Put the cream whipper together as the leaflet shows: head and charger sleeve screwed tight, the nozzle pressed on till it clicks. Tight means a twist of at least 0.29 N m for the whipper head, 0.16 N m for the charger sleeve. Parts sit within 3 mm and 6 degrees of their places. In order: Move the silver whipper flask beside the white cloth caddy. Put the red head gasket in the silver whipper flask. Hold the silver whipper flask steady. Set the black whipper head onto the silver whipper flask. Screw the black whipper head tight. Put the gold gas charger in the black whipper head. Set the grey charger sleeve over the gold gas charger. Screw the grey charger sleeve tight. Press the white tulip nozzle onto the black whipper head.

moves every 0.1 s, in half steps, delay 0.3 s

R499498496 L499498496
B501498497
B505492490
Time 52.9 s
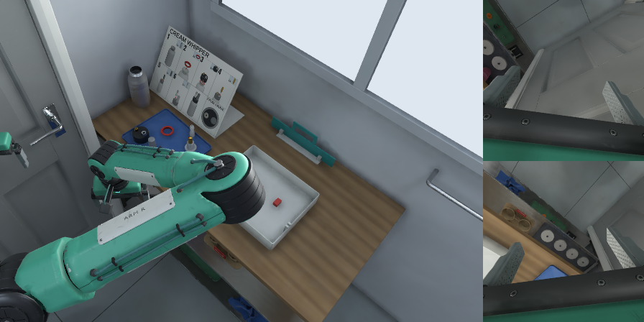C554 R439743380500600499401500485110e508643336 L345749414500600500401500485110e277730360

B511485481
B516477471
R506502504 B520469462
B524461453
B528455445
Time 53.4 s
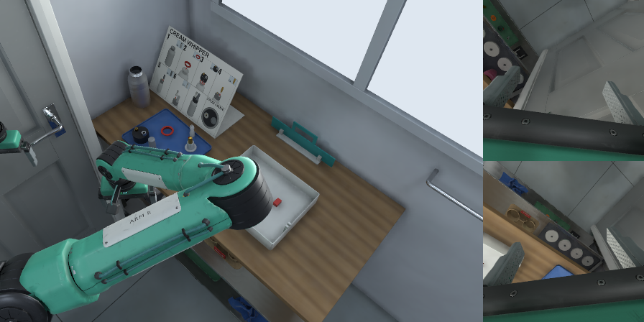C554 R446743380500600499401500489110e513643335 L354749418501600501401501489110e282730365

B531450439
L501498497 B533446434
B535442430
B536440426
B537439425
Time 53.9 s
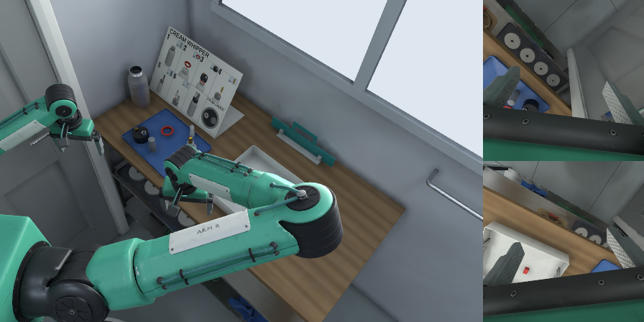C554 R487743379499600499400500508110e541643322 L403749433500600500400500508110e320730393

B537438425
B536439427
B534442430
B533446434
B531451439
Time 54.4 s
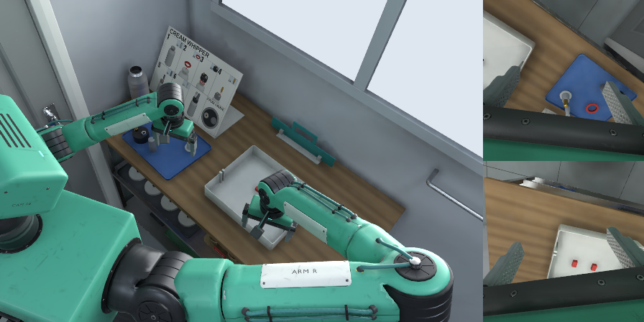C554 R542744363499600499406499534110e577644295 L475749438500600500406500535110e383730422

B527456445
B523462453
B520470463
B515477472
B510485481
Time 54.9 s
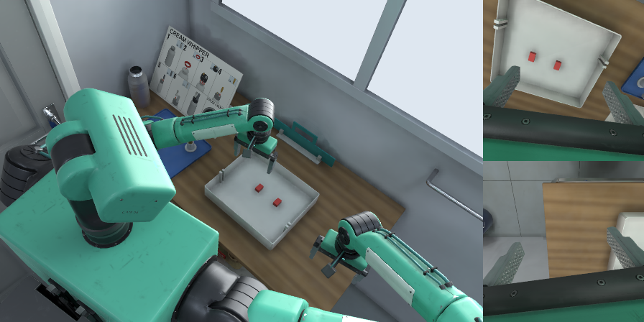C554 R582744339499600499416499554110e602643263 L535749427500600500416500555110e443730432

B505493491
hold
hold
hold
hold
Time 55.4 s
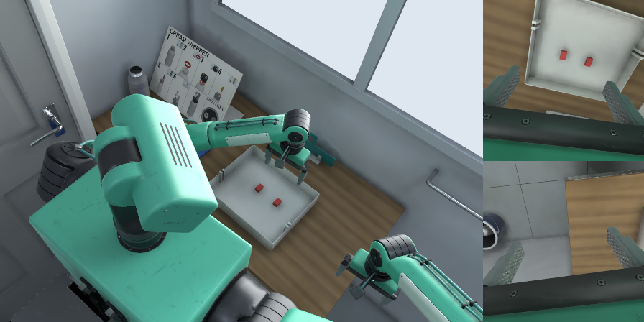C554 R595744329499600500420499561110e611643250 L554749420500600500421500561110e467730432

hold
hold
hold
hold
E504500
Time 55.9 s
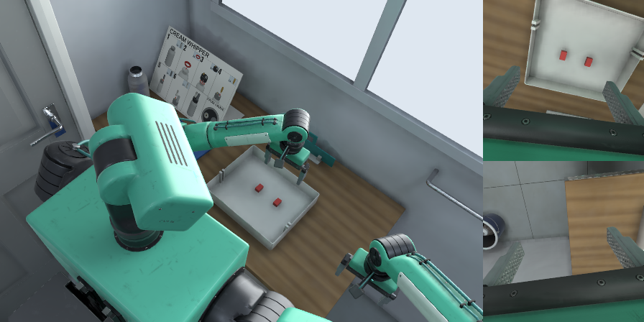C554 R594744329499600500420499561110e610643249 L553749421500600500421500561110e467730432

E520502
E548504
E580507
E611510
E635512
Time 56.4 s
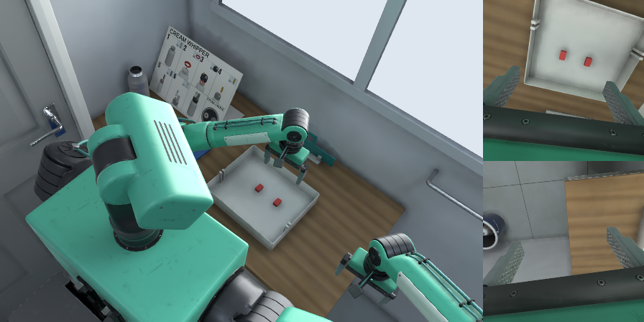C554 R594743329499600499420499561110e610643250 L553749421500600500421500561110e467730432

E652514
E659514
E656514
E643513
L498498499 E622511
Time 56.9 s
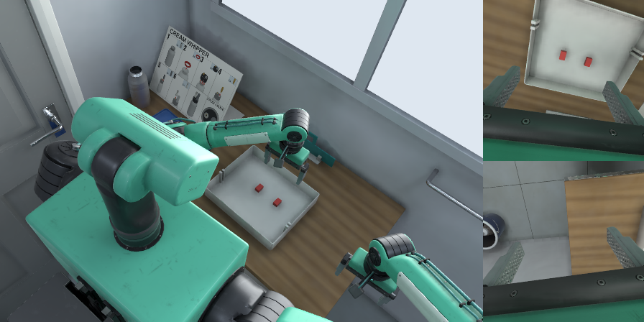C554 R594743329499600499420499561110e610643250 L553749421500600500421500561110e467730432

E593508
E558505
hold
hold
hold
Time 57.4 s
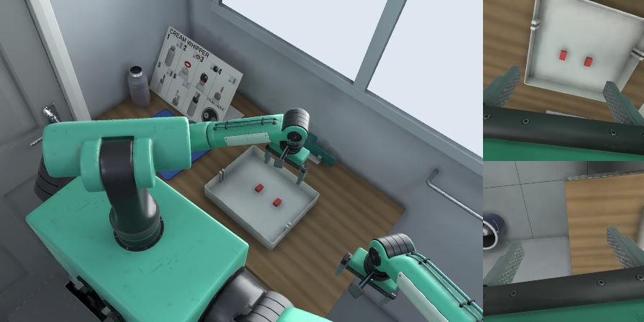C554 R594743329499600499420499561110e610643250 L553749421500600500421500561110e467730432

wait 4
L495500503
L495504513502498500500e496490509
L490512531506496501500e488480522
L483520551510494502500e479470534
L476528572511490505500e468460544
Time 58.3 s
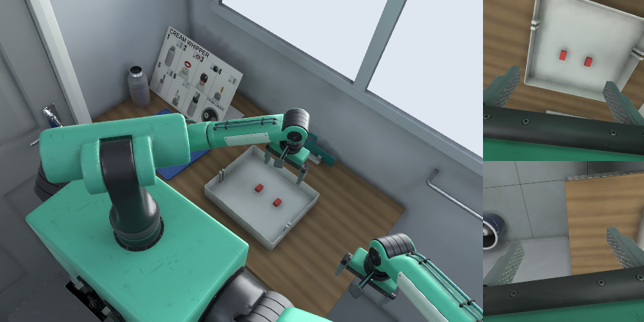C554 R594743329499600499420499561110e610643250 L553749421500600500421500561110e467730432

L464532594513488505500e458448551
L450536617515484506500e447440557
L434536640517478504500e435430560
L413532664517472504500e425420560
L389524680518468502500e414414555
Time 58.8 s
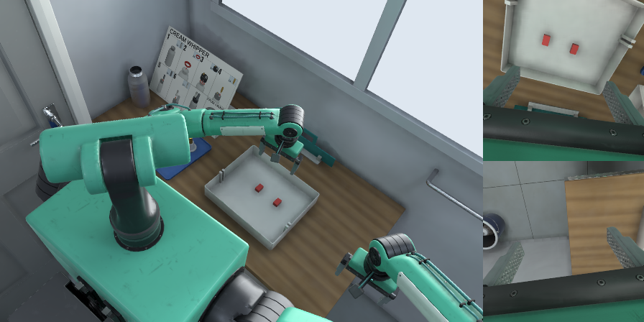C554 R594743329499600499420499561110e611643250 L549756436496600509417492555110e460721442

L365516693518464501500e406414546
L341506697521460499500e402414537
L319494696519458497500e394414527
L300482687520456495500e393418516
L290476670520456493500e392428504
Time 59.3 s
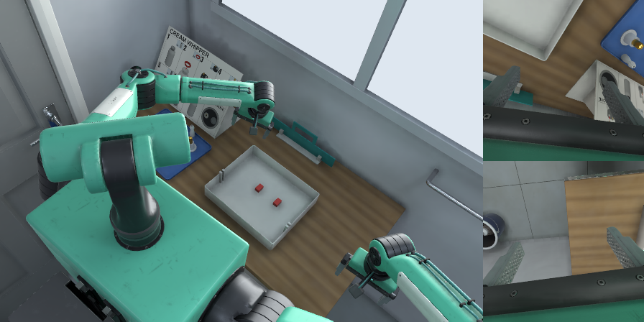C554 R594743329499600500420499561110e610643249 L525764480488597522406482529110e438701457

L285472648519458490500e396436494
L287470624519458490500e404448488
L298470600517462490500e411458484
Re500498506 L316474575517466490500e424468481
L342476555515472491500e435476480
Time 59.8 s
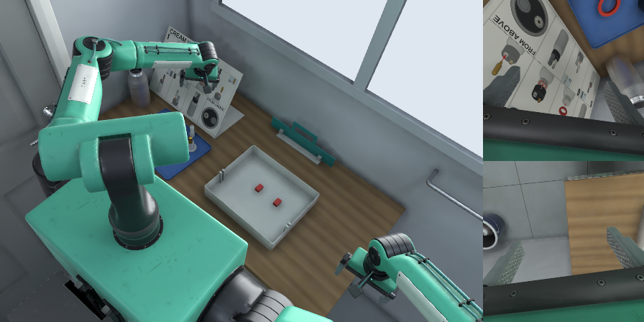C554 R594743329499600499420499561110e610643249 L479762525483593532402484492110e409680460

L373482536512478495500e454484484
L408488522507484496500e472486489
L446492511505490497500
L477494502
hold
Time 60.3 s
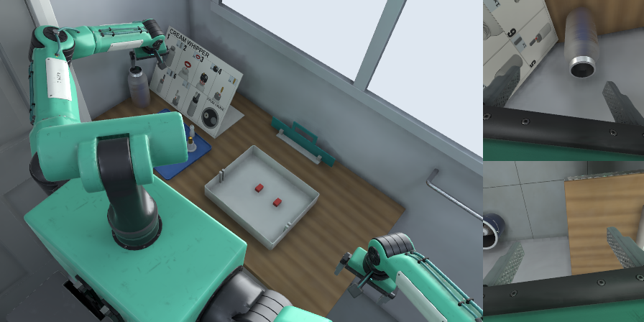C554 R594743329499600499420500561110e611643250 L428755548480590539409498459110e389672455

hold
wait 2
L501496496
L501496494
hold
L499496496
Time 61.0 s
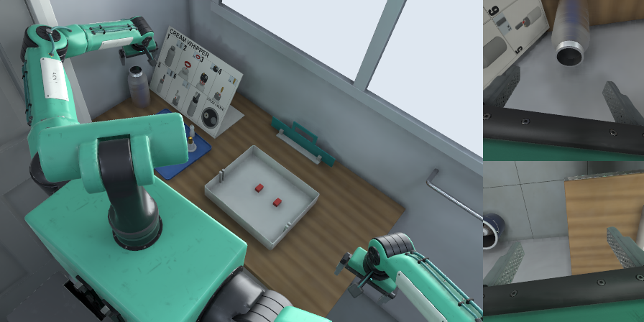C554 R594743330499600499420500561110e610643250 L421754550479589540411500455110e386671454

hold
hold
L493516504500498500474
L485536509e513532507
L480558515
L474568520
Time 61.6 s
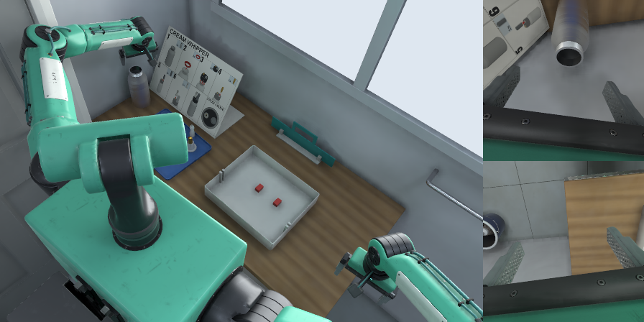C554 R594743329499600499420500561110e610643249 L421754550479589540411500455110e385671454

L476570523
L480564522
L485548517
L491530510
L495512503
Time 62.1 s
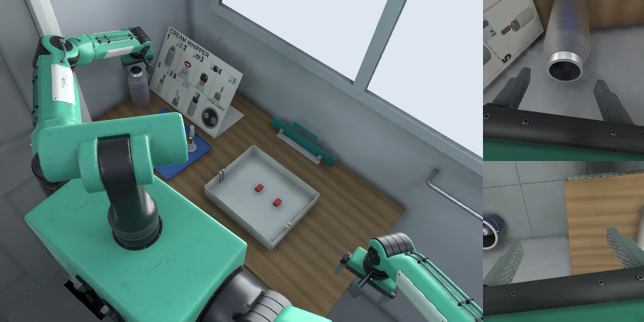C554 R594743330499600499420500561110e610643250 L416769555479589540411500454084e391681456

hold
hold
hold
hold
hold
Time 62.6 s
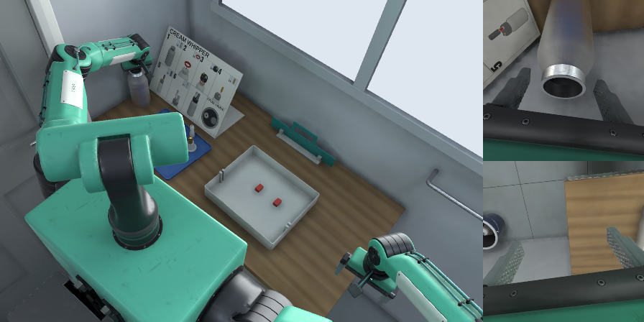C554 R594743329499600499420500561110e610643249 L414777558479589540411500454084e396687457

L499496498
hold
L499496498
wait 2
L500498498500500500460
L500498498500500500460
L499496496500500500460
L499496496502500500460
L499496498502500500490
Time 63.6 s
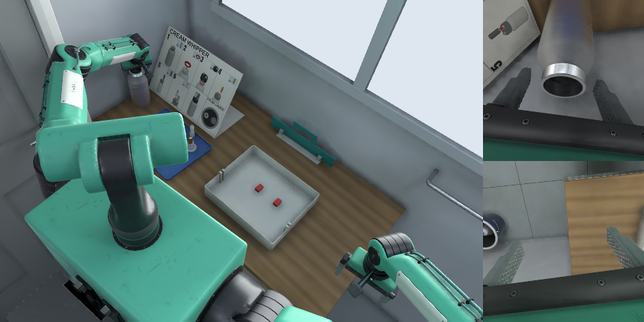C554 R594743329499600499420500561110e610643250 L414777558479589540411500454072e396687457

L499496498500500500490
L501488494500500500490
L504472491
L514456477
L531446450e461452490
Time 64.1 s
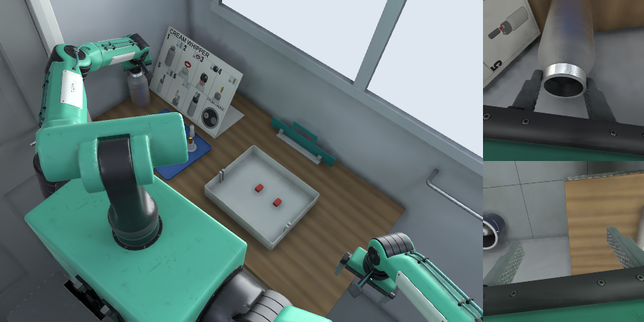C554 R594743330499600499420500561110e610643249 L414777558479589540411500454054e396687457

L545448429e456450487
L551454420e458460485
L552462416e467472485
L554466417e472478487
L554470417e482482491
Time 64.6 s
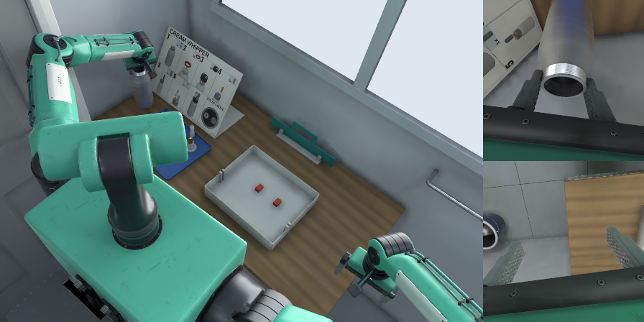C554 R594743329499600499420500561110e610643250 L421767547479589541411500454054e387678455

L554474415e485484492
L555476413
L557476413
L555480413
L557482413
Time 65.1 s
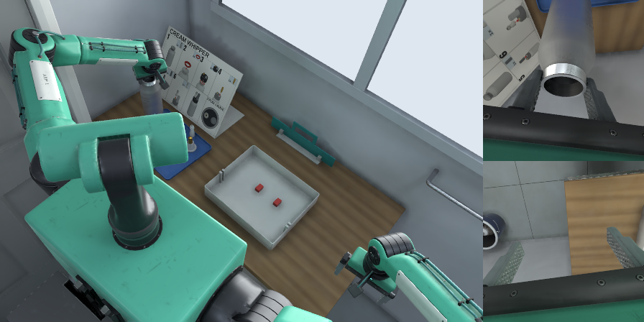C554 R594743330499600499420500561110e610643250 L434759526479589541411500454054e379672451

L557486411e518492509
L557488411e526488513
Re501502502 L555490411e528492513
L555494411e533496515
L555498413e541502517
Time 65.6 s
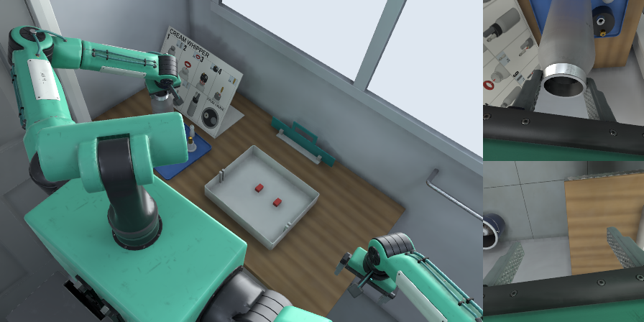C554 R594743329499600499420500561110e610643250 L449755503479589541411500454054e379670451

Re500494506 L557496413e548498522
L555504413e552502521
L555510413e564502522
L553522414e571512522
L552528418e573518521
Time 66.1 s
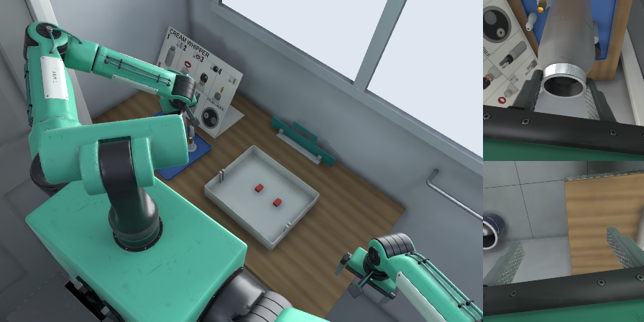C554 R594743329499600499420499561110e610644249 L462754482479589540411500454054e388669455

L546542423e578526518
L542556432e579532516
L530564448e564538510
L516562469e542540504
L505550487e529532501
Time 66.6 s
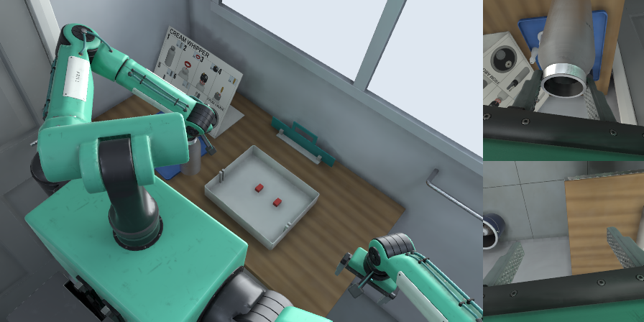C554 R594743329499600499420500561110e610643250 L477763459479589541411500454054e406672460

L500534494e516520500
L499518498e508512500
L499504498e502502500
hold
hold
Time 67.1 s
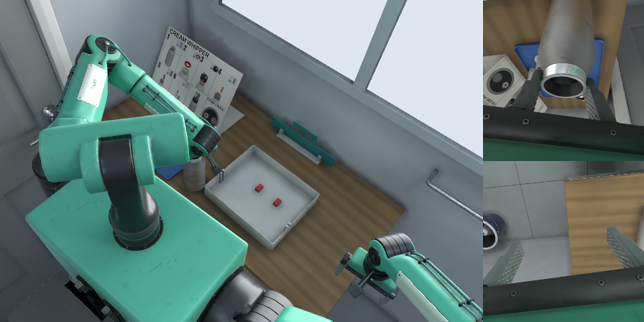C554 R594743329499600499420499561110e610643249 L480776453478589540411499454054e416681461

hold
hold
L498498500
L498500501
hold
L496500501
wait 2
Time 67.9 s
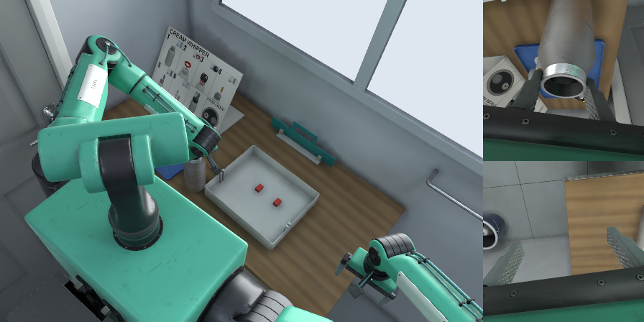C554 R594743329499600499420499561110e611643250 L480777453479589540411499454054e417682461

hold
R499498498
R503502495500502498500
R508504492502504499500
R511508488504506499500
R515512483505508497500
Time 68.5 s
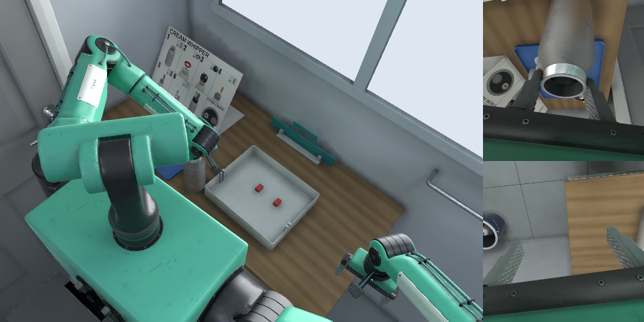C554 R594743329499600499420500561110e611643250 L480777453479589540411500454054e416682461

R517516480505510495500
R517520480505510495500
R516528479507510498500
R513534481507512498500
R508540485509512496500e491558463
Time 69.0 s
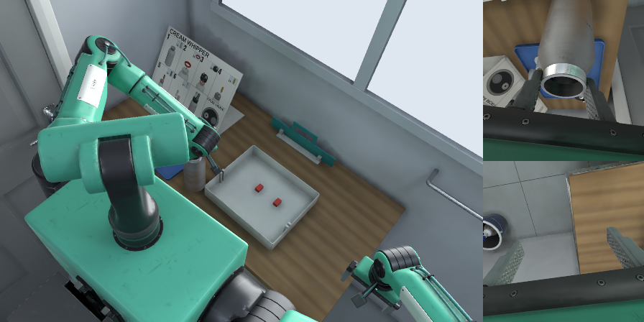C554 R599747326501600504425499566110e609649242 L480777453479589540411500454054e416682461

R502546490511510497500e489576462
R492550498511508499500e490592467
R483554508510506501500e492600475
R472560522512504501500 L498500500
R462562536515500500500e492614498
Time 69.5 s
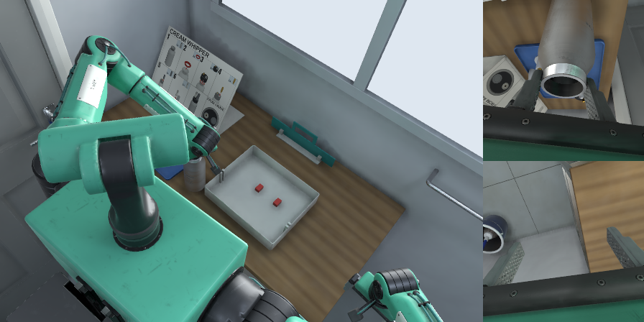C554 R601758322504599512431494573110e606663232 L480777453479589540411500454054e416682461

R450560551516496500500e496608516
R439556571518492501500e501610537
R425552584518488501500e502614550
R419538591519486499500e503604563
R409530599521482497500e503598577
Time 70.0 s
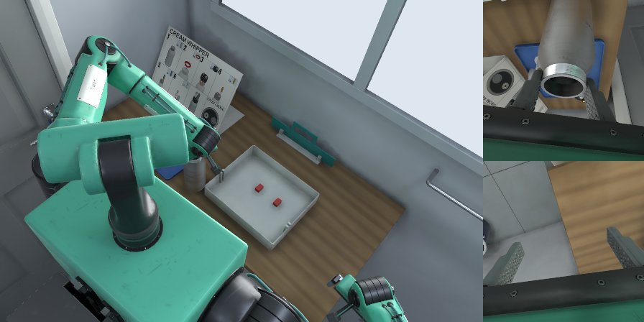C554 R592774332503597524432484571110e604690230 L480777453479589540411500454054e416682461

R401518605522478495500e506586590
R397508606522474493500e507572603
R394498603523472491500e507560611
R393490599523470491500e508548617
R393482591523468489500e505534621
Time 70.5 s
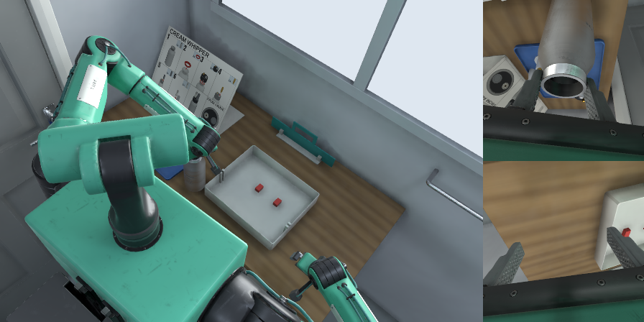C554 R572783355500592539422475558110e605717248 L480777453479589540411500454054e416682461

R393476580522468487500e504520623
R398472569522468485500e503506620
R404472560522468485500e502496616
R412474548520470485500e499488609
R418476537520470485500e497480600
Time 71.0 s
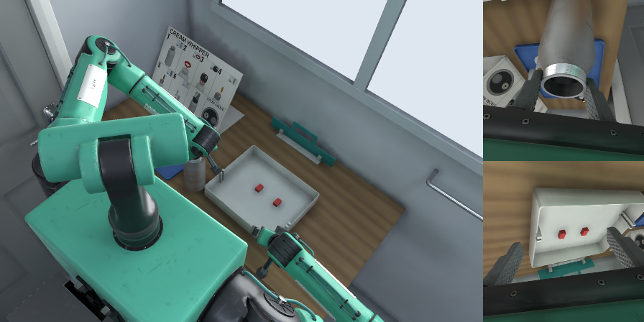C554 R542779382495581558406476525110e607728279 L480777453479589540411500454054e416682461

R427478529518472484500e495476592
R437480521516476485500e494474583
R447484515514478487500e494472573
R456486512513480489500e493474560
R465488508511484490500e494476550
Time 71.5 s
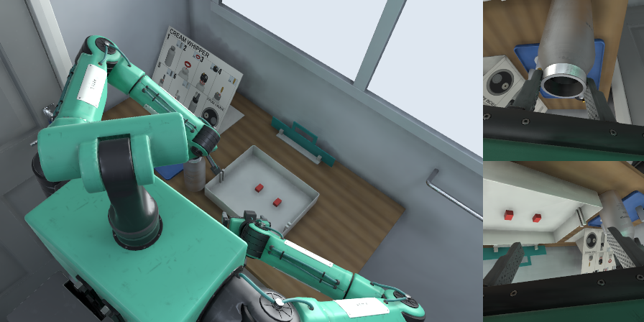C554 R520773394489571570401489496110e607725306 L480777453479589540411500454054e416682461

R474492504508488492500e495480538
R481494501505490495500e498484526
R488496499503494497500e498490516
hold
hold
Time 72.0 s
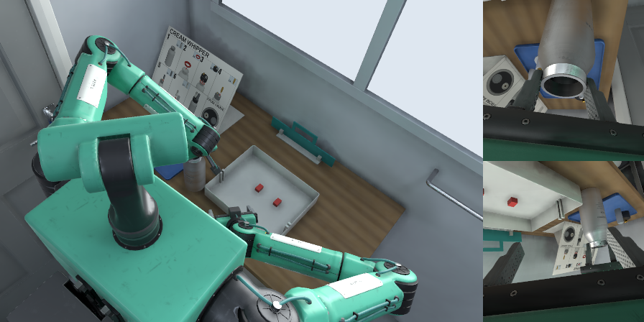C554 R511771396485565575402499481110e605719322 L480777453479589540411500454054e416682461

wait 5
L499496498500500500500
hold
R499498496
hold
R498498501502500500500 L500498498500500500518
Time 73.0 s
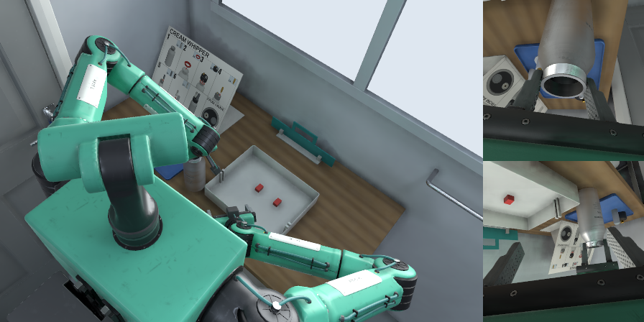C554 R510770396484564575402500479110e605718324 L480777453479589540411500454054e416682461

R487498517506502501500 L500500498
R474500537510502502500 L500496498
R458504560516504502500e459534541 L499478498
R443508578520504503500e442544551 L498454500500494498500
R434514591524504504500e427554552 L492428506497480497500
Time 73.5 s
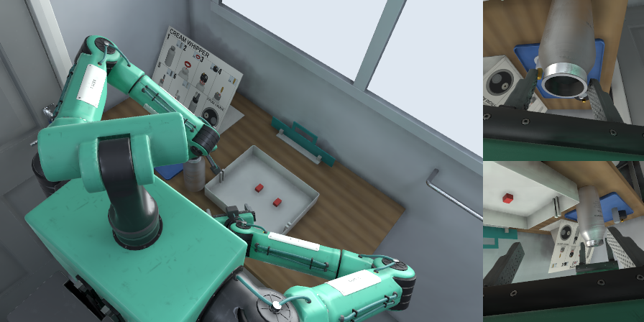C554 R509770398484563576402500479110e604720324 L480777454479589540411500454072e416682461

R431522594526506504500e418560545 L485416519491468494500
R433530593526506504500e414560540 L469428548490458491500
R438534592526506504500e411556533 L455458573488452491500
R447540586524506504500e415550526 L447498588488450489500
R459542574520504503500e424540522 L450528593491450487500
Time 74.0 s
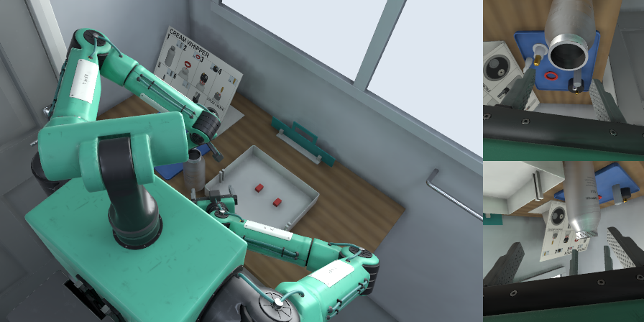C554 R497773417485550585402500483110e587732336 L479766455477590536416500446072e410675461

R476538554 L451548589493450488500
R490528532504500501500 L454556585493450486500
R499512514 L457564580495450486500
L458568578498450485500e495530497
L460574577498450483500e504534499
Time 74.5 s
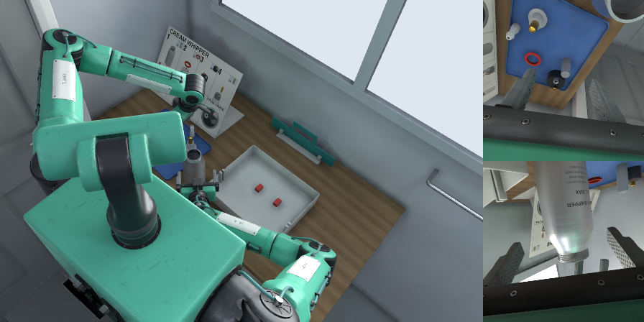C554 R482784441488532594401500488110e567744343 L466765478476596514451500413072e395676457

L463578575500450484500e514540501
L466584570502450484500
L469586564504452484500
L474588555504454484500
L479582542505458487500
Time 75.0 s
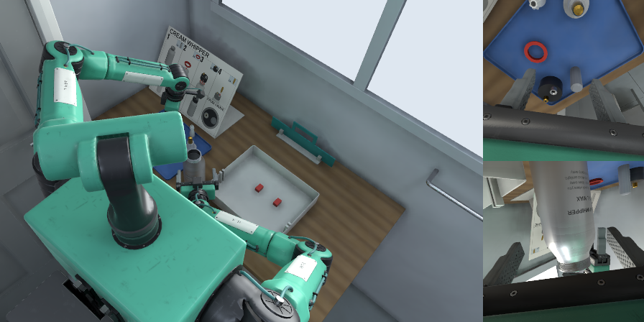C554 R482786443488531594401500488110e566744344 L455784500486599500495499400072e393685456

L487564526504468491500
L498542510504480493500
L502520500
R499498496
hold
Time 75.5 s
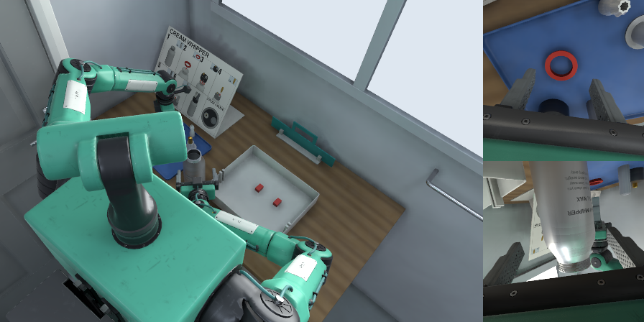C554 R482786443488531594401500488110e566744344 L449806514498600499534499406072e398699455

hold
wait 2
L501496496
L503494495
hold
hold
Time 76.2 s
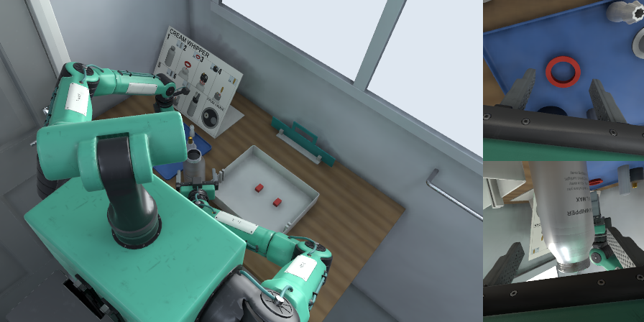C554 R482786443488531594401500488110e566744344 L449809515500600500538500407072e399701455

R500500500 L499500498
R497506514 L493510496
R491514529 L489520493e512510501
R485524542 L491530494
R485528550 L495534497
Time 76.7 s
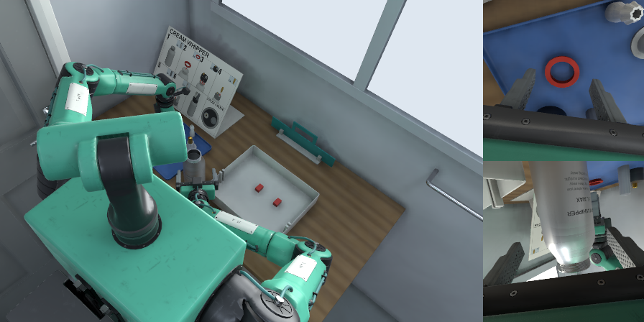C554 R482786443488531594401500488110e565744344 L449808514500600500537500407072e399700455

R489524543e461498523 L497530495
R495516528e473496518 L499520496
R499508510e485498509 L501508496
hold
R501498496
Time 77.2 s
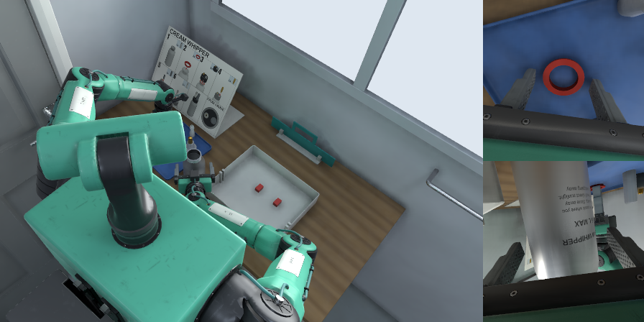C554 R479792454488531594401500488110e556745349 L447816514500600500538500407072e402704455

hold
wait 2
R500498498500500500460 L500496498500500500460
R500498498500500500460
R501498496500500500460
R501496496500500500460
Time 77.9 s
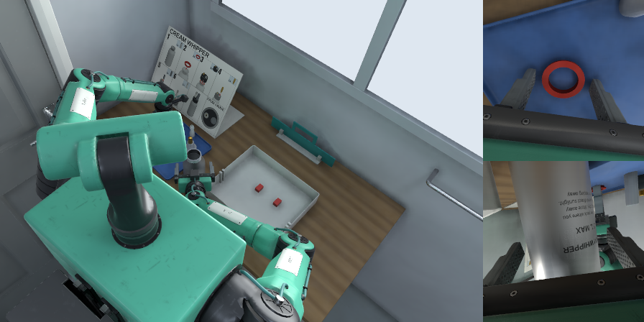C554 R478794456488531594401500488110e555745350 L448818514500600500538500407072e402705454

R501496496500500500490
R500496498500500500490
R500496498502500500490 L499490496
L499474496
L502450492502506500500
